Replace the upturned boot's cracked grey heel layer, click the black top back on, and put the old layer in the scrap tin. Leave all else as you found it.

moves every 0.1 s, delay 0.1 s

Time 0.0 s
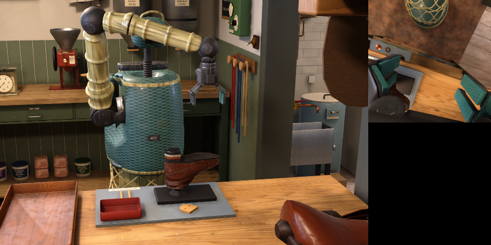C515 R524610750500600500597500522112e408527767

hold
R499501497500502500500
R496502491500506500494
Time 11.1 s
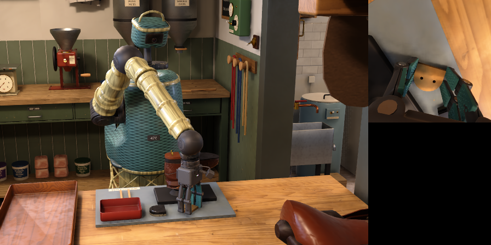C515 R506679651500600500446500416057e445563737

hold
R500492500
R500481500
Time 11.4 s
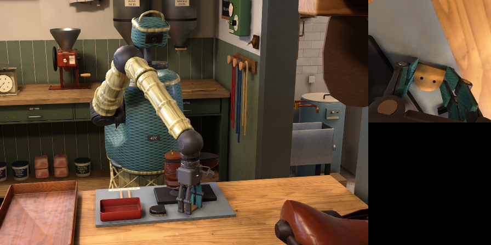C515 R506679651500600500446500416057e445563737

R500464501500497500500
R500452501500494500500e489483510
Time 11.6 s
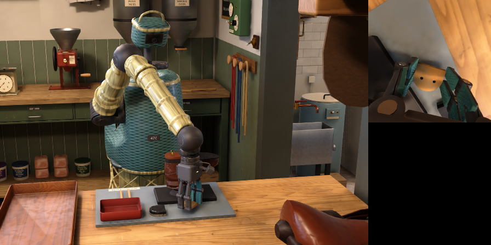C515 R506673652500600500446500416057e444561738

R500446500500489500500e486483509
R499446500500485500500e486484508
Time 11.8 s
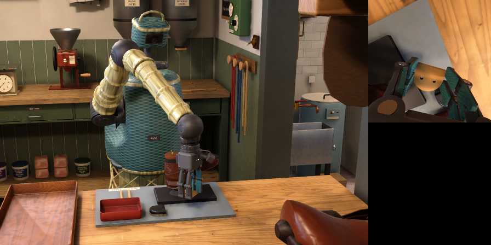C515 R506662652500600500452500413057e442557741

R498447502501483500500e485485508
R496448505501482500500e484485509
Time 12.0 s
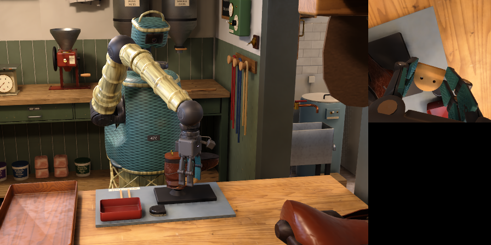C515 R506650652500600500463500407057e439553743

R491456512500482501500e479481511
R485464520500482501500e474477515
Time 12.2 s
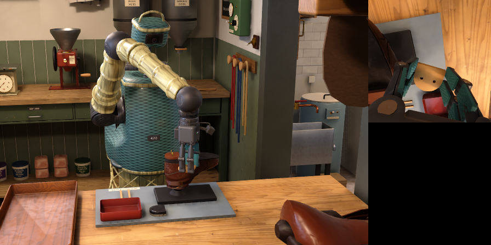C515 R504639653500600500476500403057e436550745

R478476530500482500500e468473520
R472486538501482500500e462472522
